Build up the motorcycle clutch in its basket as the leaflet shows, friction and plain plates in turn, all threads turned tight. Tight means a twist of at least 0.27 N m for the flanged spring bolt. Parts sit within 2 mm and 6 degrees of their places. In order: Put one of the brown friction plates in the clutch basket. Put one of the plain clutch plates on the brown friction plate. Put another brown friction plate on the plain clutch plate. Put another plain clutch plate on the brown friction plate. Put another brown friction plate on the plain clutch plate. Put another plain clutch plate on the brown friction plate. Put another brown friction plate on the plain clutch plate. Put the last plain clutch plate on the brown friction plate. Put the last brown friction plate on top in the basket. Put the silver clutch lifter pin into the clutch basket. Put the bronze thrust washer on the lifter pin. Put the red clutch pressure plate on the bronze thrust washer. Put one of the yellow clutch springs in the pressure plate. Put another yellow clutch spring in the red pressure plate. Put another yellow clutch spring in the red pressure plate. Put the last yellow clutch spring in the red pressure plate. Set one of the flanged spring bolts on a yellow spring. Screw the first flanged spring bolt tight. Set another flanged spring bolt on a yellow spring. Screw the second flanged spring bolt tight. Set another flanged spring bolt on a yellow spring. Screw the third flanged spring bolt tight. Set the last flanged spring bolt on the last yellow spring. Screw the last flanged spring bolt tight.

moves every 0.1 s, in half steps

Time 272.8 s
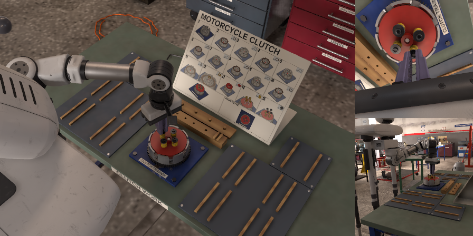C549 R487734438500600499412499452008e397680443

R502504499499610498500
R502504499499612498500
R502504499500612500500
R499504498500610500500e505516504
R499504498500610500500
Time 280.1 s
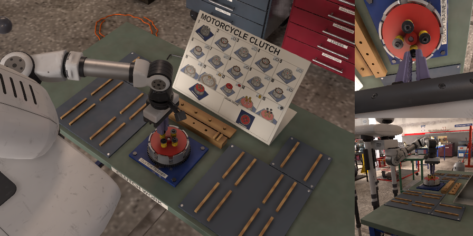C549 R487734438500600499432499426009e397674440

R502500499500614500500
R501500497500612500500e504552521
R499500498500612500500
R499500498500614500500
R499500498498614501500
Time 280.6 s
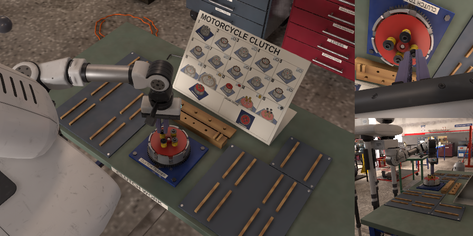C549 R487734438500600500402500521009e398687445

R499500498498614501500e503518505
R499500498500614500500
R499500498500614500500e500502500
R499500498498614501500e502496499
R499500498500614500500e498490496
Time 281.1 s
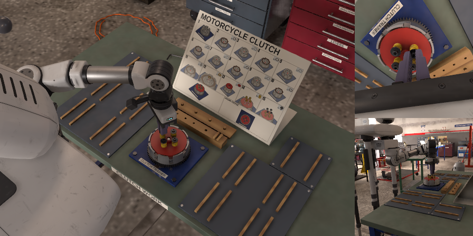C549 R487734438500600499468501595009e398690446

R499500498500614500500e499496498
R499500498501614502500e504504503
R499500498501614502500e500498500
R499500498500614500500
R499500498498614501500e499494498
